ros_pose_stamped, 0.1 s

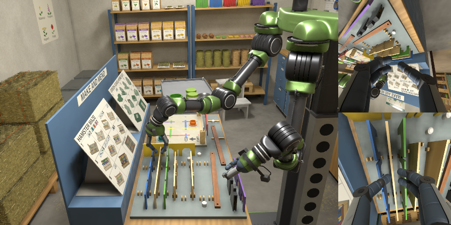R 665 123 1005, -10 0 -99, -99 4 10, 12, tips 0 -15 145, 12 14 147, -12 14 147. L 405 469 1118, 46 -50 -73, 67 74 -8, 13, tips 0 15 146, 12 -14 146, -12 -15 147. Base. Camera 589 1271 1710, 2 -91 -40, -100 0 -4
right_pose: {position: {x: 0.6648, y: 0.1227, z: 1.0050}, orientation: {x: 0.693, y: -0.719, z: -0.037, w: 0.037}}
right_gripper: {position: 0.0123}
right_thumb: {thumb_x: 0.0000, thumb_y: -0.0153, thumb_z: 0.1453}
right_index: {index_x: 0.0115, index_y: 0.0141, index_z: 0.1466}
right_middle: {middle_x: -0.0115, middle_y: 0.0141, middle_z: 0.1466}
left_pose: {position: {x: 0.4051, y: 0.4689, z: 1.1179}, orientation: {x: 0.323, y: 0.872, z: -0.166, w: 0.327}}
left_gripper: {position: 0.0125}
left_thumb: {thumb_x: 0.0000, thumb_y: 0.0152, thumb_z: 0.1455}
left_index: {index_x: 0.0115, index_y: -0.0143, index_z: 0.1464}
left_middle: {middle_x: -0.0115, middle_y: -0.0145, middle_z: 0.1467}
base: {forward: 0.0000, left: 0.0000, turn_left: 0.000}

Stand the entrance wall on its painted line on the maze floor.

right_pose: {position: {x: 0.6652, y: 0.1221, z: 1.0049}, orientation: {x: 0.693, y: -0.719, z: -0.037, w: 0.035}}
right_gripper: {position: 0.0127}
right_thumb: {thumb_x: 0.0000, thumb_y: -0.0150, thumb_z: 0.1453}
right_index: {index_x: 0.0115, index_y: 0.0143, index_z: 0.1467}
right_middle: {middle_x: -0.0115, middle_y: 0.0143, middle_z: 0.1467}
left_pose: {position: {x: 0.4052, y: 0.4680, z: 1.1183}, orientation: {x: 0.323, y: 0.872, z: -0.165, w: 0.327}}
left_gripper: {position: 0.0131}
left_thumb: {thumb_x: 0.0000, thumb_y: 0.0151, thumb_z: 0.1453}
left_index: {index_x: 0.0115, index_y: -0.0153, index_z: 0.1468}
left_middle: {middle_x: -0.0115, middle_y: -0.0149, middle_z: 0.1469}
base: {forward: 0.0016, left: 0.0352, turn_left: -0.001}
